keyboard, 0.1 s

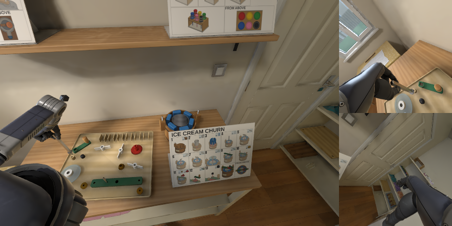R 475 317 120, 39 91 16, 53 -36 77, 96, tips 15 -12 123, 21 106 124, 4 106 125, -13 107 122, -28 104 102. L -545 535 387, 1 100 0, 100 -1 3, 0, tips 14 -39 124, 16 -57 125, 6 -44 65, -10 -41 57, -21 -40 53. Base. Camera 1598, 0 69 72, 100 0 0

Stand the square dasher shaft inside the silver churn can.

L> d19 r8 w9 e2 little 0 -1 -1
